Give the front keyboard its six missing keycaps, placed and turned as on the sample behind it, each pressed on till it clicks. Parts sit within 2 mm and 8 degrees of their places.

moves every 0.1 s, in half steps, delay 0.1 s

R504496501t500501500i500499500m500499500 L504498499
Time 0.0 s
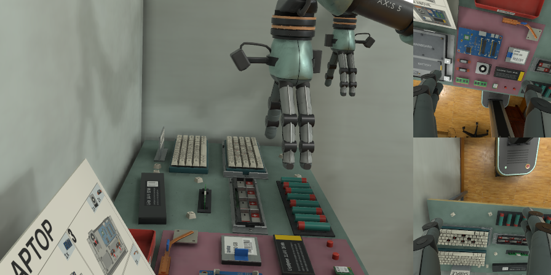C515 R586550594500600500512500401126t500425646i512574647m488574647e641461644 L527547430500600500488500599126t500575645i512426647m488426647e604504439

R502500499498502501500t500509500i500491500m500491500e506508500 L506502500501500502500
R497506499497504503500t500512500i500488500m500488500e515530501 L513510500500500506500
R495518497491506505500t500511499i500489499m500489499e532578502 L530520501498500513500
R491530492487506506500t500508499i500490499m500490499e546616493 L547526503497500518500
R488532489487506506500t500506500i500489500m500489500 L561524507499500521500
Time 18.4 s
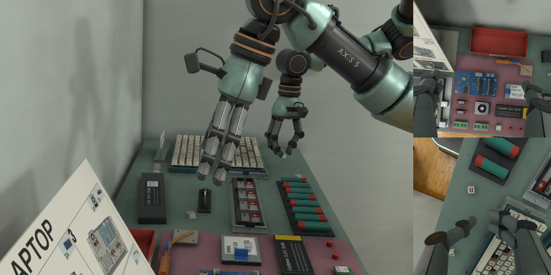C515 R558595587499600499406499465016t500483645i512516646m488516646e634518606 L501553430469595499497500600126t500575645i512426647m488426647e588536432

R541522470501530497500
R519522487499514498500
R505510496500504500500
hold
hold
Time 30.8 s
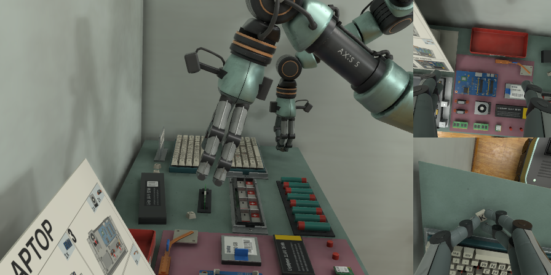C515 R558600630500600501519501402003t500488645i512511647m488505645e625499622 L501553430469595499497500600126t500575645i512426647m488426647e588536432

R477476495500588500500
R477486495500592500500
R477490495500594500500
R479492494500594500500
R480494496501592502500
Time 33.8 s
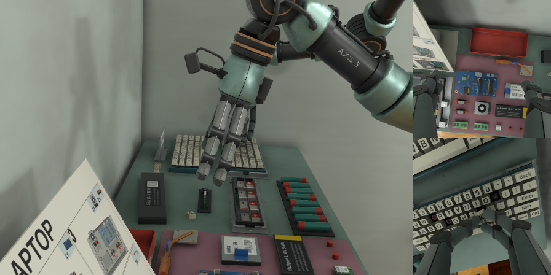C515 R530596627500600500530500595003t500487646i512510647m488505645e605518608 L501553430469595499497500600126t500575645i512426647m488426647e588536432

R502510499
R501502497
hold
R504498499
hold
Rt500504498i500494497
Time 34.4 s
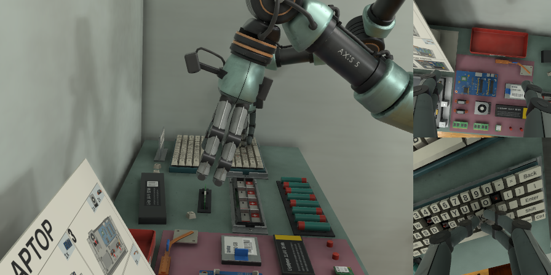C515 R530599627500600500530500595003t500487646i512510647m488505645e604519607 L501553430469595499497500600126t500575645i512426647m488426647e588536432

Rt500501499i500498499
Rt500499500i500501500m500501500
Rt500498500i500502500m500503500
Rt500497500i500503500m500504500
Rt500496500i500504500m500505500
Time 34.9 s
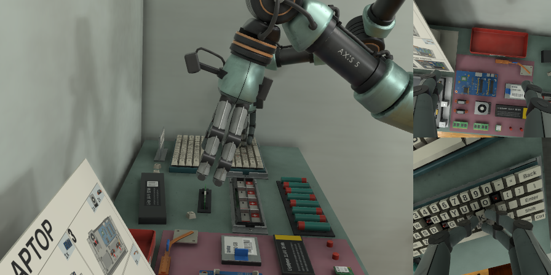C515 R530599627500600500530500595007t500485646i512513647m488506645e604519607 L501553430469595499497500600126t500575645i512426647m488426647e588536432

Ri500504500m500507501
Rt500499500m500507502
Ri500501499
Rm500503501
hold
hold
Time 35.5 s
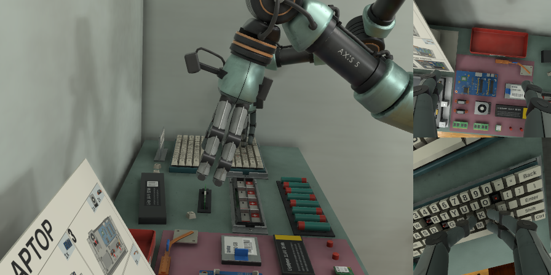C515 R530599627500600500530500595016t500482646i512516646m488515646e604519607 L501553430469595499497500600126t500575645i512426647m488426647e588536432

R501492502506500498500m500501500
R501486508514500498500
R498486513518500496500
R501492515517500494500
R501500508511500496500
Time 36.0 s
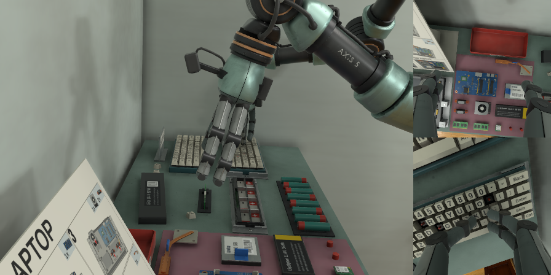C515 R530597630504599511530488595017t500482646i512516646m488516646e603520605 L501553430469595499497500600126t500575645i512426647m488426647e588536432

R501510502
R502516499
R502520499
R504526501t500499500
R505530503
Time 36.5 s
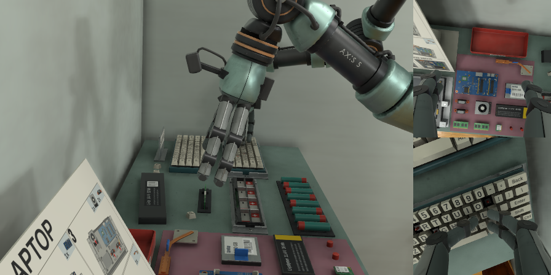C515 R529599629503599513530487595013t500486644i512516646m488516646e602521604 L501552429469595499497500600126t500575645i512426647m488426647e588536432

R506530506t500495502
Rt500495503
hold
Rt500494504
Ri500500501m500500501
Rt500493505
Rt500492505
R509508508t500491505
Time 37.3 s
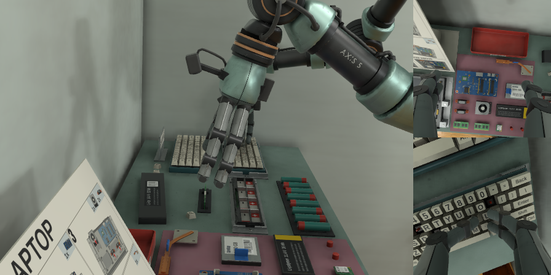C515 R529600629503599513529487595013t500486644i512516647m488516647e601522603 L501553429469595499497500600126t500575645i512426647m488426647e588536432

R509488508t500490505
R504476501501498497500
R500468487500494500500t500497501
R493468458497478499500t500504498
R483476428496458495500t500505497
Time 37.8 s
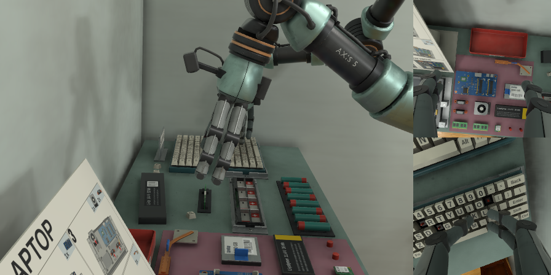C515 R529594627503599512522487597021t500478648i512516647m488516647e604521605 L501552430469595499497501600126t500575645i512426647m488426647e588536432

R471486406496446495500t500505497
R467494399494440496500
R467498401494440494500
R469498401494440494500
R469498399494440496500
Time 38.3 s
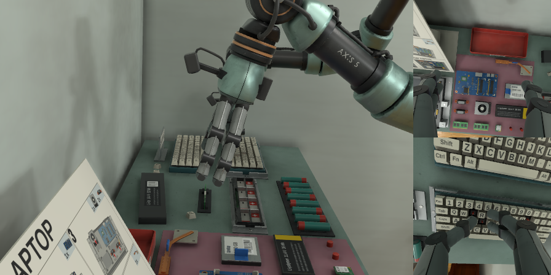C515 R520593601503600509469492595016t500483645i512516647m488516647e598530590 L501553430469595499497500600126t500575645i512426647m488426647e588536432

R468498397493438498500
R469498394493438498500
R468496397495438497500
R469496399495440497500
R469498399496438499500
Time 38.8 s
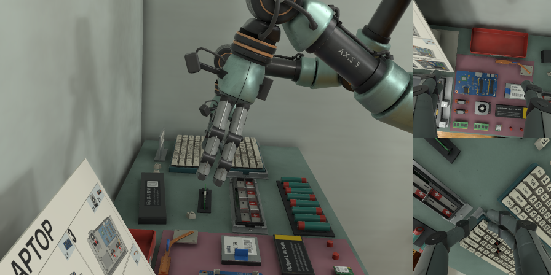C515 R511592573502600505422498562016t500483645i512516647m488516647e590536569 L501553429469595499497500600126t500575645i512426647m488426647e588536432

R470500402496440499500
R469498401494440500500
R470498402494440500500
R471498406496442501500
R478498427496454501500
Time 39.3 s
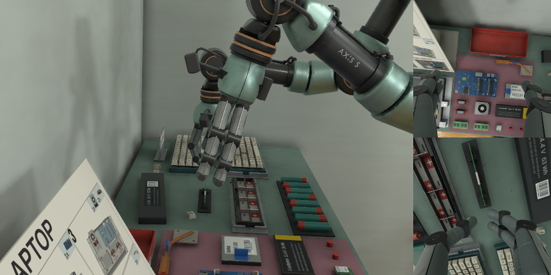C515 R502593546500600501401500511016t500483645i512516647m488516647e582535548 L501553429469595499497500600126t500575645i512426647m488426647e588536432

R487498454498470501500
R494498477498484501500
R499498490
hold
hold
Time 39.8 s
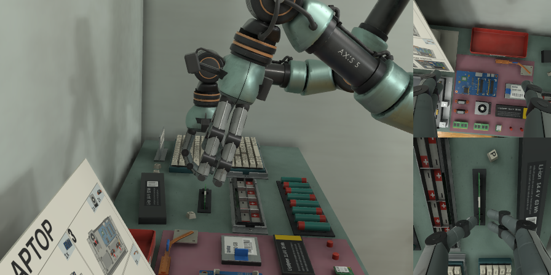C515 R499593539500600500400500496016t500483645i512516647m488516647e579533544 L501553429469595499497500600126t500575645i512426647m488426647e589536432

hold
R503498501
hold
R503498503
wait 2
R501498502
hold
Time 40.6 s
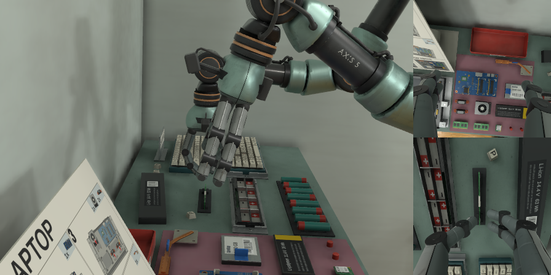C515 R500593540500600500400500496016t500483645i512516647m488516647e579533544 L501553429469595499497500600126t500575645i512426647m488426647e589536432

B500501503
B500503514
B500506531
B500509546
B499510550
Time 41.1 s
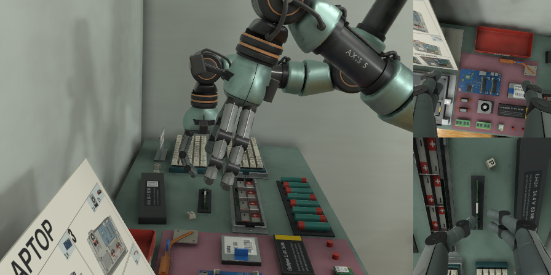C515 R497593530500600499400500490016t500483645i512516647m488516647e575533538 L505552420469595496491501600126t500575645i512426647m488426647e594536427

B499509545
B500506530
hold
hold
hold
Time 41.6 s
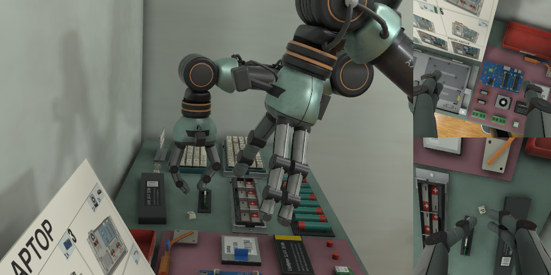C515 R494592509500600500402500479016t500483645i512516647m488516647e572533529 L515553401469595494479500598126t500575645i512426647m488426647e600536420

hold
hold
hold
R502506499
R501516504
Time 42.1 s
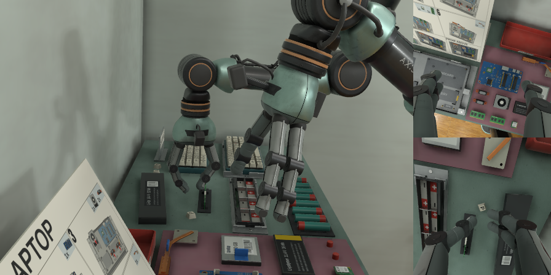C515 R494593511500600500402500479016t500483645i512516647m488516647e572533530 L514553402470595493480500598126t500575645i512426647m488426647e600536420

R501532504
R501542504
R503548501
R503546501501500502500
R503534501
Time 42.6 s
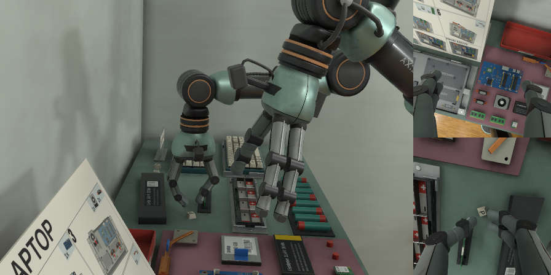C515 R494604511500600500402500479016t500483645i512516647m488516647e570533530 L514553403470595493480500598126t500575645i512426647m488426647e600536420

R503522501
hold
hold
hold
Rt500504500i500494500m500494500
hold
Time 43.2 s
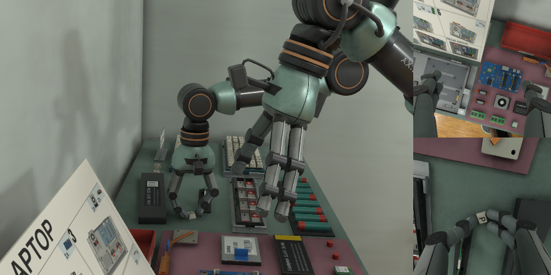C515 R494608512499600500402499479015t500483645i512516647m488515647e570532530 L514553402470595493480500598126t500575645i512426647m488426647e600536420

Rt500504500i500494499
R504502501t500505500i500493499m500494499
Rt500499500i500498499m500494500
Rt500499500m500495500
Rt500504498i500496498m500499499
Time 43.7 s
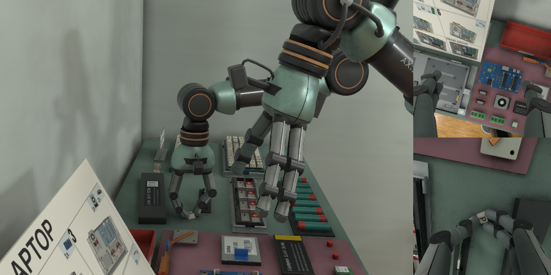C515 R493607511499600500402499479006t500487646i512513647m488507647e570532530 L514553402470595493480500598126t500575645i512426647m488426647e600536420

Rt500507498i500494498m500499498
R503494501
R503480501
R502456506i500493498
R508434516502502499500m500499500
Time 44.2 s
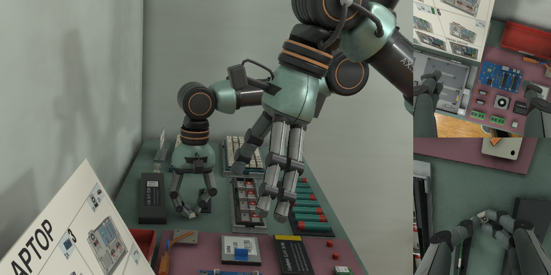C515 R494606512500600500402500479003t500489645i512513647m488505645e570533530 L514553402470595493480500598126t500575645i512426647m488426647e600536420

R514434542502506499500
R519456572500508500500
R524480593500510500500
R526492603499512498500
R526498603499512498500
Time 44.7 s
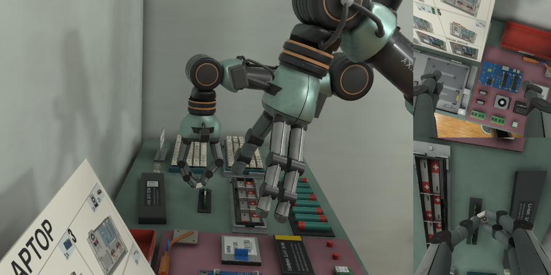C515 R497593525499600501401499485003t500489645i512513647m488505645e576536540 L514553402470595494480500598126t500575645i512426647m488426647e600536420

R525500601500512500500
R527498601500512500500
R526498599500512500500
R527498601500512500500
R527498601500512500500
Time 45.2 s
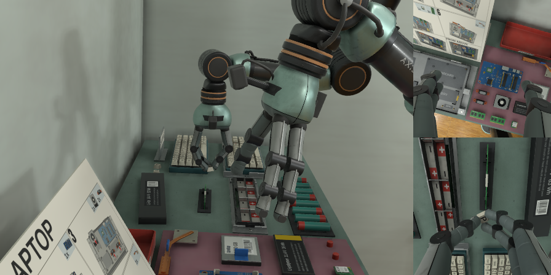C515 R505593556500600500400500497003t500489645i512513647m488505645e584534570 L514553403470595493480500598126t500575645i512426647m488426647e600536420

R526498603500512500500
R524498599500512500500
R526498599502512499500
R529496600502512499500
R528496598500512500500
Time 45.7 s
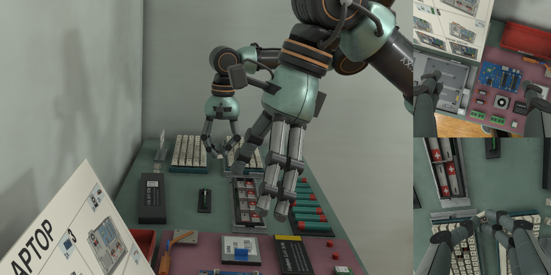C515 R511594583500600500400500508003t500489645i512513647m488505645e590522593 L514553403470595493480500598126t500575645i512426647m488426647e600536420

R527496601500512500500
R526498599500512500500
R526498597501512502500
R526498599501512502500
R527496601500512500500
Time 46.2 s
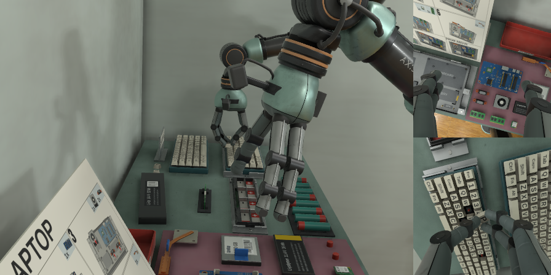C515 R518593610500600500402500520003t500489645i512513647m488505645e594507608 L514553403470595493480500598126t500575645i512426647m488426647e600536420

R527496596500512500500
R526496591500510500500
R523498575502508499500
R515496552502506499500
R509496527
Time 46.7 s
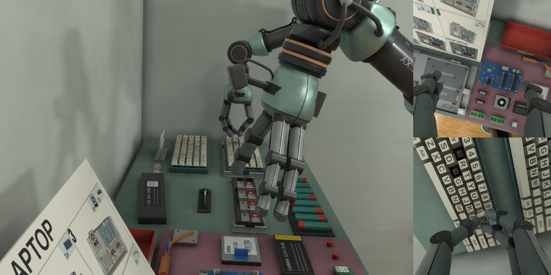C515 R524593633500600500404500528003t500489645i512513647m488505645e593501612 L514553403470595493480500598126t500575645i512426647m488426647e600536420

hold
hold
R504498499
R504498499
R504498499500502500500
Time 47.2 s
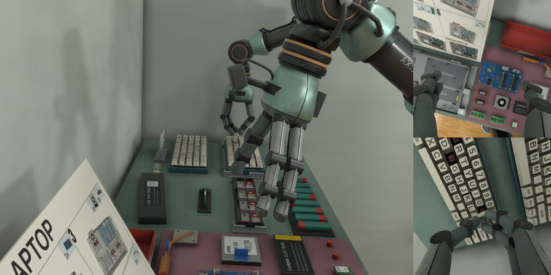C515 R525593636501600500404500530003t500489645i512513647m488505645e592501612 L514553403470595493480500598126t500575645i512426647m488426647e600536420

hold
R501502497501500502500
R503508497501498502500
R505516496
R503522497500498500500
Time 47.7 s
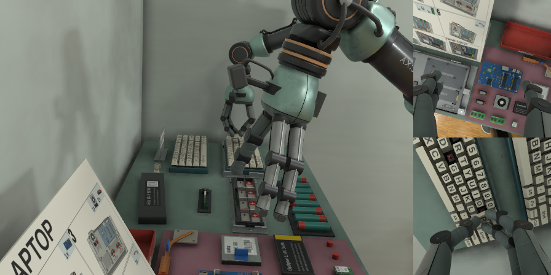C515 R525596636500600500404500530003t500489645i512513647m488505645e592502611 L514553403470595493480500598126t500575645i512426647m488426647e600536420

R501520497t500503499m500498499
R504512499500498500500
R504504499
hold
hold
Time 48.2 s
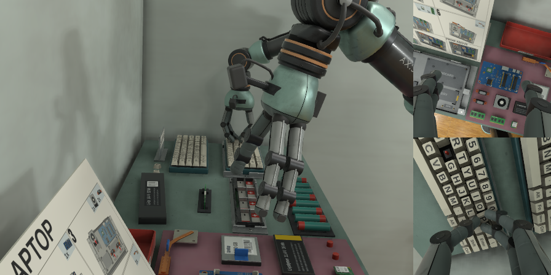C515 R525599636500600500404500528003t500489645i512512647m488504645e591505608 L514553403470595493480500598126t500575645i512426647m488426647e600536420

Rt500502499i500497499m500500499
Rt500499500i500499500m500501500
Rt500498500i500502500m500502500
Rt500497500i500503500m500503501
Rt500496500i500505500m500504501
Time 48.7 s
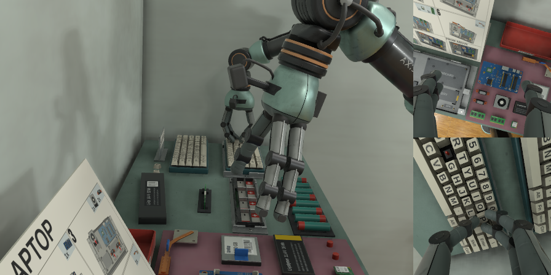C515 R525599636500600500404500528006t500486646i512513647m488506645e591506608 L514553403470595493480500598126t500575645i512426647m488426647e600536420

Rt500496500i500505500m500508501
Rt500496500i500505500m500508501
Rt500497500i500504500
Rt500497500i500503500m500504501
hold
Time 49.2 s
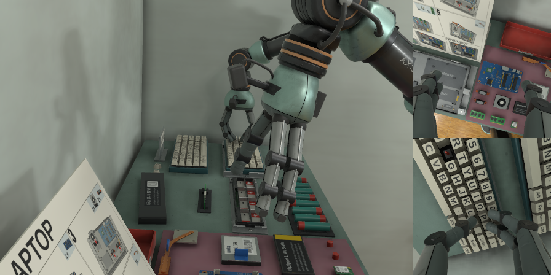C515 R525599636500600500404500528017t500482645i512518646m488514646e591506608 L514553403470595493480500598126t500575645i512426647m488426647e600536420

Rt500500501i500499500
Rt500503499m500498499
Rt500506498i500496499m500496499
R498494501502500506500i500496499m500497499
R492488501504500511500t500499501i500499501m500502501
R487484500504500518500i500501501
R483486499504500520500m500503501
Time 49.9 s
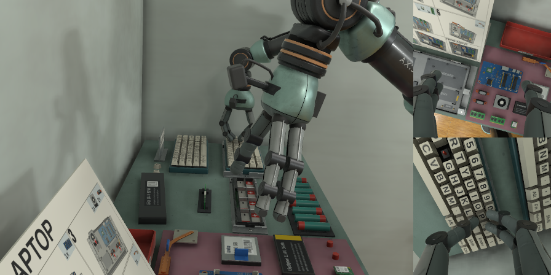C515 R524599636496600502404496528011t500486644i512515646m488513646e593504610 L514553403470595493480500598126t500575645i512426647m488426647e600536420

R485496501504500513500
R492506501503500508500
R500508500501508502500
R503504501500524500500
R504508501500526500500
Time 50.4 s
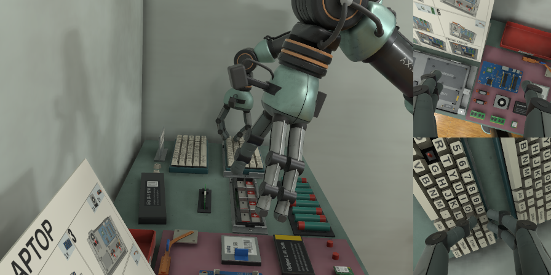C515 R520598637486599504406486530016t500483645i512516647m488515647e595503611 L514553403470595493480500598126t500575645i512426647m488426647e600536420

R504516501500516500500
R504522499
R502528499
R500530500t500496502
Rt500495504
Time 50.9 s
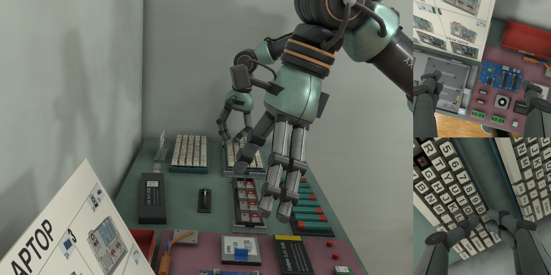C515 R521599637488599506410486541012t500487643i512516647m488515647e594505609 L515553402469595494480500598126t500575645i512426647m488426647e600536420

R497514503499500503500
R497492503t500492505
R499476503497500499500t500491505
R506466498496500495500t500493503
R512466492494500489500t500499500
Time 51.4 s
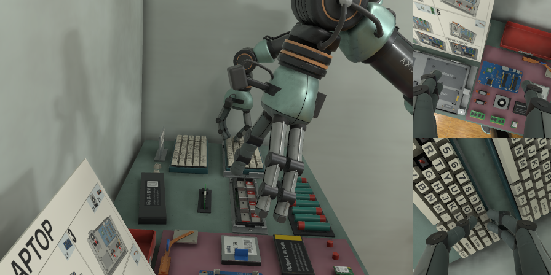C515 R520598637488599505410487541017t500481647i512516647m488515647e594502611 L514553403470595493480500598126t500575645i512426647m488426647e600536420

R518476490492500484500t500503498
R515488493492500484500
R507496496
hold
hold
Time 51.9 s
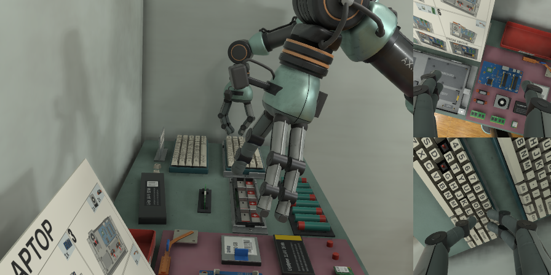C515 R523593636499600500409499542016t500482646i512516647m488516647e592501611 L514553403470595493480500598126t500575645i512426647m488426647e600536420

hold
hold
hold
R503496497
R503496497
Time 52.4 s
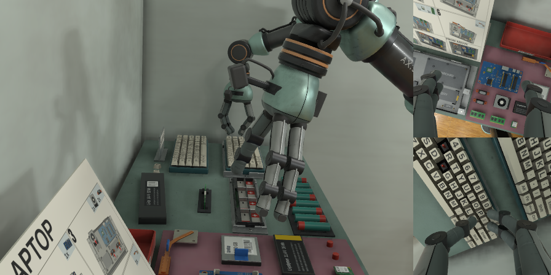C515 R523593636499600500409499542016t500482646i512516647m488516647e592501612 L514553403470595493480500598126t500575645i512426647m488426647e600536420

hold
hold
R511498482
R520498466501500497500
R525496460
